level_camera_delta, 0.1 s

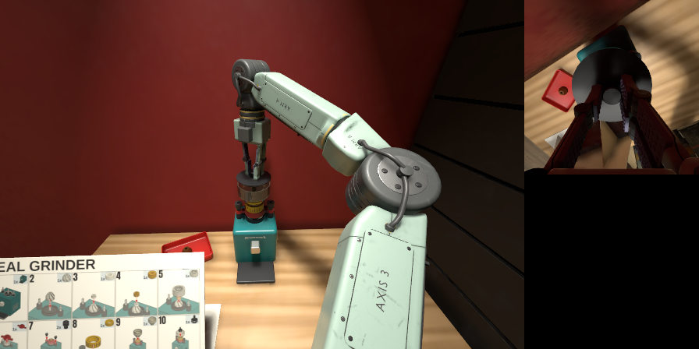R -25 252 496, 0 100 0, 88 0 -47, 22. Base. Camera 577, 0 47 88, 100 0 0

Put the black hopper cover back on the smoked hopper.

R500504500500500500494
